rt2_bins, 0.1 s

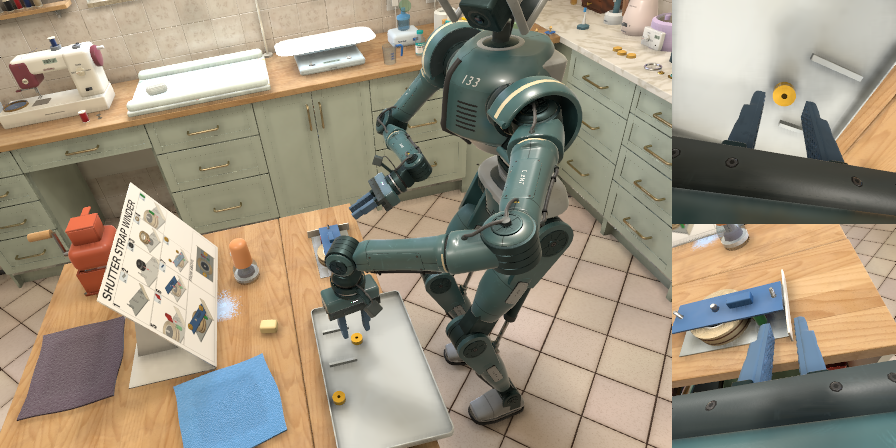R 396 -50 58, 89 4 -45, 3 -100 -3, 22. L 484 348 50, 0 0 -100, 99 16 0, 38. Base. Camera 548 1052 880, -7 -79 -61, -98 18 -13

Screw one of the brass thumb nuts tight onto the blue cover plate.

0 128 128 127 128 128 128 204 128 128 128 128 128 128 166 128 128 128
